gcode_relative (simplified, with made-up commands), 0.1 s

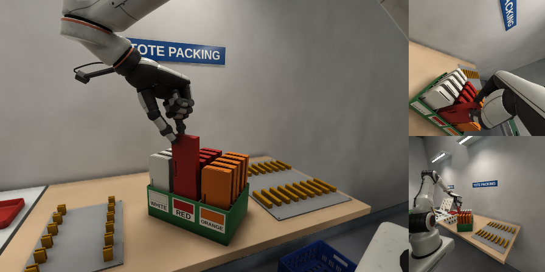R 586 123 270, -32 -23 -92, 37 -92 11, 4, tips 22 49 177, 22 84 179, 10 64 89, -14 61 80, -31 59 72. Base. Camera 146 399 395, 74 -63 -24, -64 -77 2

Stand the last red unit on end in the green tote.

G91 G1 X0.3 Y0.5 Z-11.5 A0.0 B0.0 C0.0 S0.0
